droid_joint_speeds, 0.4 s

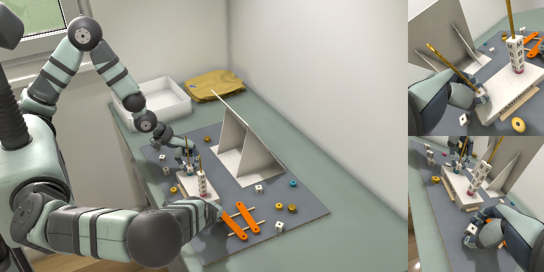R joints 124 51 32 124 14 5 -53, 436 -142 786, -15 27 -95, 86 51 0, 33, tips 13 16 105, 20 62 106, 5 62 105, -8 34 55. L joints 141 2 19 125 3 23 12, 477 54 829, 0 -31 -95, -100 6 -2, 16, tips 13 -25 104, 20 -54 105, 5 -52 105, -9 -35 49. Torso joints 612. Base. Camera 187 -862 1629, 29 76 -58, 91 -40 -7

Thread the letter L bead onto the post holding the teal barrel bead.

[0.00, 0.00, 0.00, 0.00, 0.00, 0.00, 0.00, 0.75, 0.000, 0.016, 0.000, 0.000, -0.019, 0.000, 0.000, -0.018, 0.000, 0.000, 0.000, 0.000, -0.01, 0.00, 0.00, 0.00, 0.00, 0.01, 0.00, 0.80, 0.000, 0.010, 0.002, 0.000, -0.005, 0.003, 0.001, -0.010, 0.004, 0.000, 0.000, 0.000, 0.000, 0.000, 0.000, 0.000]
